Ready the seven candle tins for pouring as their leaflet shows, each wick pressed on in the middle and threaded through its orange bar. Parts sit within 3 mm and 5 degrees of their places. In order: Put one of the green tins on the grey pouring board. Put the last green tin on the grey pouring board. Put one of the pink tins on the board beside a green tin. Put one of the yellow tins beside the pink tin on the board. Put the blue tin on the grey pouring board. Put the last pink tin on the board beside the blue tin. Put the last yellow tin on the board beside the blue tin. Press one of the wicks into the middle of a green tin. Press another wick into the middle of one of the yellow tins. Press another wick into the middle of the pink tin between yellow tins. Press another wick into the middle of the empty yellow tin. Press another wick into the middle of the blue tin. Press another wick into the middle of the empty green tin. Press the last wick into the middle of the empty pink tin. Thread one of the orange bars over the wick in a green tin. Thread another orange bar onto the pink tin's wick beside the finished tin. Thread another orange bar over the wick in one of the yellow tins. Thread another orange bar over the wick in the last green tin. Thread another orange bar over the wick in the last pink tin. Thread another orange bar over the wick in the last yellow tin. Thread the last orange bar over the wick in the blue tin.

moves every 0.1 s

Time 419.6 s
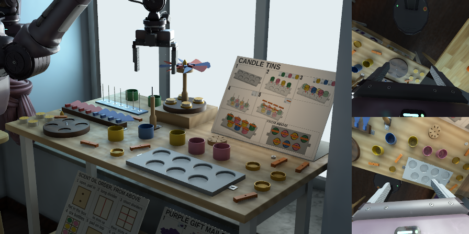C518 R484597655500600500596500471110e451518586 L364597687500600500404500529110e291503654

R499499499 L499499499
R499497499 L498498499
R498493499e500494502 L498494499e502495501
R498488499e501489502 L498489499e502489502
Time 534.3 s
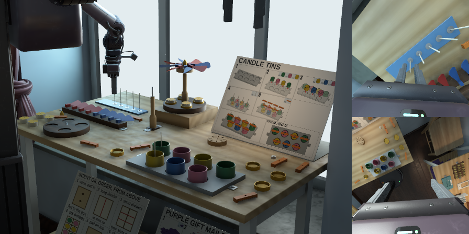C518 R540547564500600500549500413110e468469536 L433653798500600500508500400020e396539748

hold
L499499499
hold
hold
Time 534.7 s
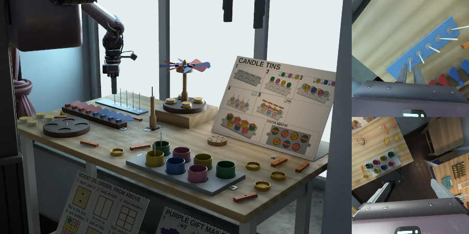C518 R540547564500600500549500413110e468469536 L433653798500600500508500400009e396539748

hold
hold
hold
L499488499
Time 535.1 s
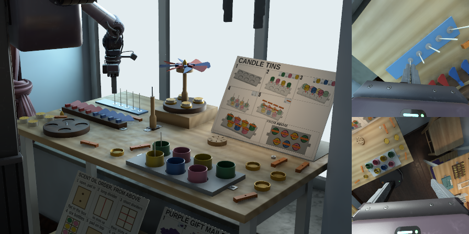C518 R540547564500600500549500413110e468469536 L433653798500600500508500400002e396539748

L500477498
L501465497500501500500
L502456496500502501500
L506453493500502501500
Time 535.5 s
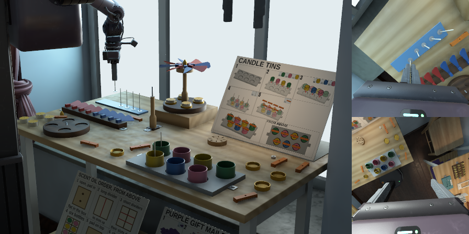C518 R540547564500600500549500413110e468469536 L434636798500600500506500400003e389530750

L511456488500502500500
L516466480499502500500
L520478472499502500500
L523490463500502501500
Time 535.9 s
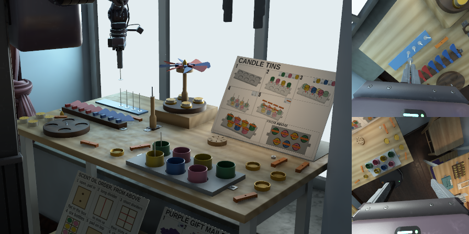C518 R540547564500600500549500413110e469469536 L442623788500600500503500400002e385523751

L523498456500502500500
L520502452500502500500
L517503451500502500500
L515503451500502500500
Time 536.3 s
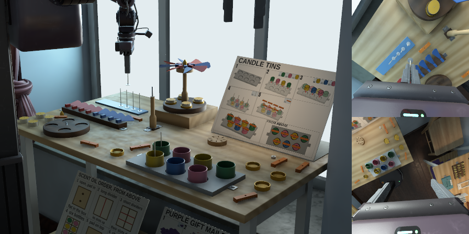C518 R540547564500600500549500413110e468469536 L451625767500600501499501400002e386523751

L514503451499502500500e512499500
L513503450499502500500e515499499
L513503450500502500500e517502499
L513504451500502499500e519503499
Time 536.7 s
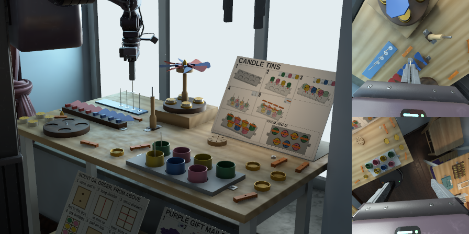C518 R540547564500600500549500413110e468469536 L458626745500600501496501400002e391523751

L513504451499502499500
L514504451499503500500
L515505451
L518505452500502500500
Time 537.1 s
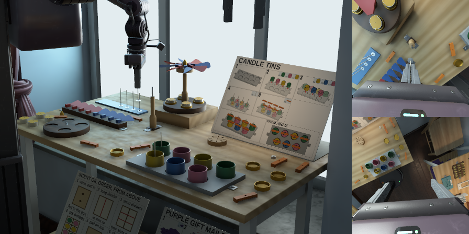C518 R540547564500600500549500413110e469468536 L465629723500600500493500400002e402525749

L520505454500502499500
L523506456500502499500e540505484
L525506458500502500500
L526505461500502500500
